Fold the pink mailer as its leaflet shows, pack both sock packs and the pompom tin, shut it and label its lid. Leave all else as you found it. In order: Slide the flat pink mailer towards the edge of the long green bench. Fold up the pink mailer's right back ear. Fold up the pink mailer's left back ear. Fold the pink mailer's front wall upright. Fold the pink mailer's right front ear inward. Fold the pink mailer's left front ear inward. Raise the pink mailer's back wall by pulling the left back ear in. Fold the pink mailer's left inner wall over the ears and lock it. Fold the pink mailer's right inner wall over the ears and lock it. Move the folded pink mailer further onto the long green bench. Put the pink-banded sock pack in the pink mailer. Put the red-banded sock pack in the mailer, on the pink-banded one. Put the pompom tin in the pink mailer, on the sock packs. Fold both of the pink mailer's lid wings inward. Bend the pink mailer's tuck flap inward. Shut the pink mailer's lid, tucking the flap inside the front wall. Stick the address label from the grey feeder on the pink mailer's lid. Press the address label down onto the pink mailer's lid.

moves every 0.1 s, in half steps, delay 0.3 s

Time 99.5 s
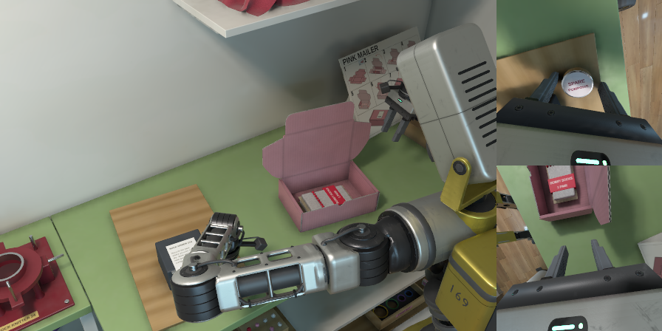C540 R602725554471595487460500592044e673676515 L485766448500600500497500400076e478682382

L500500500500500500490
L500492500500500500490
L500454500500500500490
L500422500
L500442500
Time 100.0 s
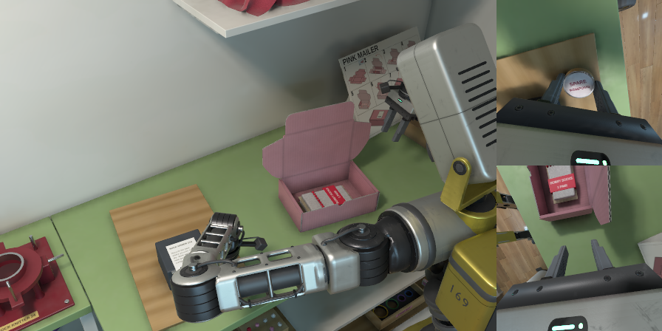C540 R602725554471595487460500592044e673676515 L485765448500600500497500400054e478682382

L500480500
hold
hold
L504454504
